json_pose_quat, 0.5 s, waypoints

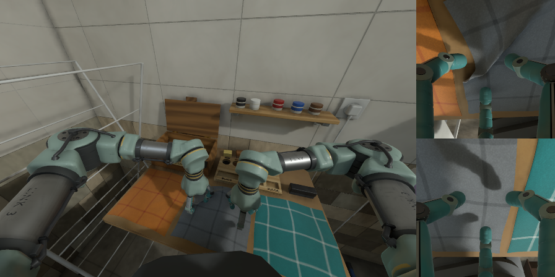R 376 -139 31, 1 0 -100, -77 -64 0, 59, tips 0 -37 147, 32 18 147, -32 19 147. L 435 22 31, 0 0 -100, 10 -99 0, 55, tips 0 36 147, 31 -18 147, -31 -18 147. Base. Head -3 33. Camera 115 -6 532, 83 -5 -55, -6 -100 0
{"right": {"position": [0.376, -0.139, 0.031], "rotation": [0.001, -0.906, 0.423, -0.003], "gripper": 0.059, "thumb": [0.000, -0.037, 0.147], "index": [0.032, 0.018, 0.147], "middle": [-0.032, 0.019, 0.147]}, "left": {"position": [0.435, 0.022, 0.031], "rotation": [0.001, -0.999, -0.051, 0.000], "gripper": 0.055, "thumb": [0.000, 0.036, 0.147], "index": [0.031, -0.018, 0.147], "middle": [-0.031, -0.018, 0.147]}, "base": [0.000, 0.000, 0.000], "head": [-0.058, 0.579]}

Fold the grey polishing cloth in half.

{"right": {"gripper": 0.058, "index": [0.032, 0.019, 0.147]}, "left": {"position": [0.435, 0.022, 0.033], "rotation": [-0.002, -0.996, -0.086, 0.001], "gripper": 0.060, "thumb": [0.000, 0.038, 0.147], "index": [0.033, -0.019, 0.147], "middle": [-0.033, -0.019, 0.147]}}
